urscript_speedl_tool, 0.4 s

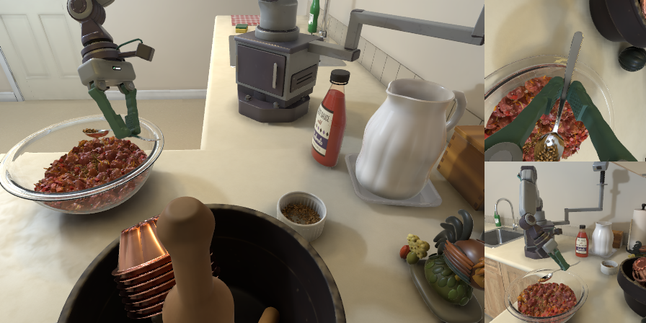R -206 275 472, 30 81 -50, -44 -34 -83, 7. Camera 432, 0 59 81, 100 -1 0

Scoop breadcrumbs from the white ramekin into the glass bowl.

speedl(in_tool([-0.006, 0.003, -0.018, -0.61, 0.35, -0.20]), a=5)
rq_move(255)
